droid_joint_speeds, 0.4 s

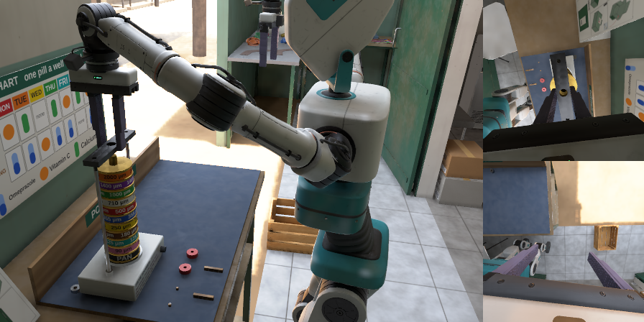R joints 166 52 -138 80 126 -115 17, 373 -415 1279, 0 0 -100, 0 -100 0, 128. L joints 136 42 -118 61 117 -110 115, 500 375 1230, 0 0 -100, 99 16 0, 34. Torso joints 385. Base. Camera -41 1078 1596, 29 -86 -43, -94 -33 3

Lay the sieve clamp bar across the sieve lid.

[0.00, 0.00, 0.00, 0.00, 0.00, 0.00, 0.00, 0.00, -0.02, 0.04, 0.00, 0.08, -0.01, 0.04, 0.03, 1.00, 0.000, 0.000, 0.000, 0.000]
